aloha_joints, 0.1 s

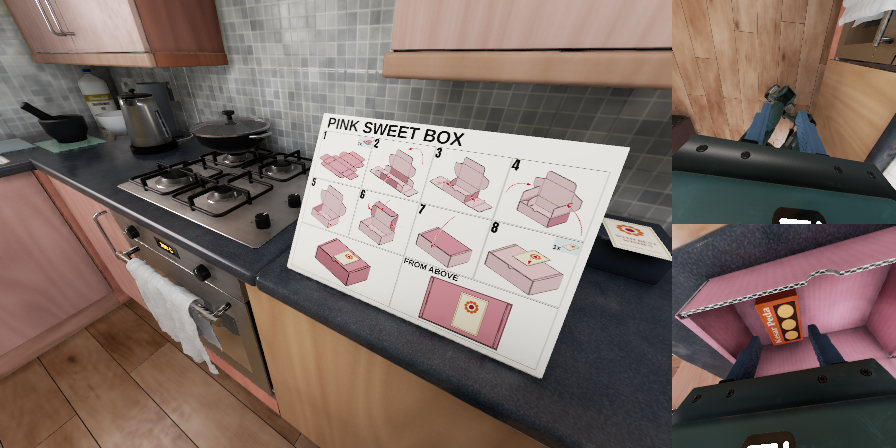R joints 103 145 -68 74 -100 97 -28, -97 -748 59, 24 -25 -94, 72 69 0, 65. L joints 114 81 -77 133 -60 113 -81, 264 307 134, 0 0 -100, 64 -77 0, 36. Torso joints 318. Base. Camera 117 -17 356, 82 -16 -55, -19 -98 0
[1.995, 1.414, -1.348, 2.328, -1.046, 1.974, -1.414, 0.32, 1.802, 2.531, -1.187, 1.295, -1.740, 1.690, -0.491, 0.59, 0.318, 0.000, 0.000, 0.000]

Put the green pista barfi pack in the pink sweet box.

[1.997, 1.412, -1.347, 2.327, -1.044, 1.976, -1.413, 0.32, 1.724, 2.544, -1.087, 1.291, -1.694, 1.762, -0.489, 0.59, 0.318, 0.000, 0.000, 0.000]
